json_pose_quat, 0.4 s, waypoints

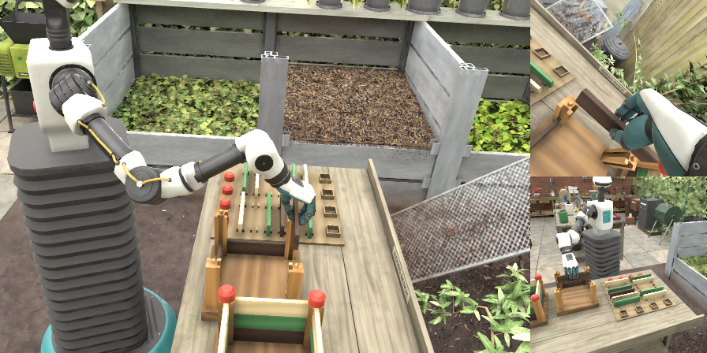R 529 -569 266, 0 0 -100, 98 -17 0, 7, tips 15 35 124, 21 58 125, 4 56 125, -12 53 122, -28 54 109. Base. Camera 73 -1527 1045, 30 79 -53, 95 -32 5
{"arm": {"position": [0.529, -0.569, 0.266], "rotation": [0.001, -0.766, -0.643, 0.000], "gripper": 0.007, "thumb": [0.015, 0.035, 0.124], "index": [0.021, 0.058, 0.125], "middle": [0.004, 0.056, 0.125], "ring": [-0.012, 0.053, 0.122], "little": [-0.028, 0.054, 0.109]}, "base": [0.000, 0.000, 0.000]}

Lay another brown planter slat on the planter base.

{"arm": {"position": [0.533, -0.570, 0.123], "rotation": [0.005, -0.763, -0.647, 0.003], "gripper": 0.000, "thumb": [0.013, 0.047, 0.120], "index": [0.020, 0.050, 0.123], "middle": [0.004, 0.052, 0.124], "ring": [-0.012, 0.051, 0.121]}}
